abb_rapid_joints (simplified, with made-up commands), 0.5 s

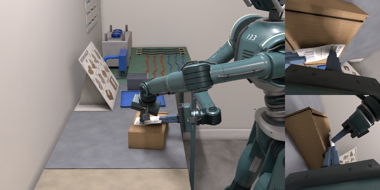R joints 48 13 -105 103 144 106 -165, 440 -19 87, 98 -14 -12, 12 -3 99, 0. L joints 87 21 -110 84 -80 36 -46, 522 -25 89, 16 -53 -83, 95 -13 27, 0. Torso joints 477. Base. Camera 486 1471 727, 2 -94 -34, -100 -2 -2
T_ROB_R: MoveAbsJ [48.0,13.0,-105.3,102.6,144.4,106.2,-165.3], v10, fine, tool0;
T_ROB_R: g_MoveTo 0.1;
T_ROB_L: MoveAbsJ [87.2,21.4,-110.3,83.8,-80.5,35.7,-45.7], v10, fine, tool0;
T_ROB_L: g_MoveTo 0.0;
Set_torso [477.4];
Set_base [0.0,0.0,0.0];

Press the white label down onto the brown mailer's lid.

T_ROB_R: MoveAbsJ [48.1,12.9,-105.3,102.7,144.4,106.3,-165.5], v10, fine, tool0;
T_ROB_R: g_MoveTo 15.1;
T_ROB_L: MoveAbsJ [86.5,20.9,-110.5,82.9,-80.5,35.6,-46.0], v20, fine, tool0;
Set_base [0.0,-0.1,0.0];
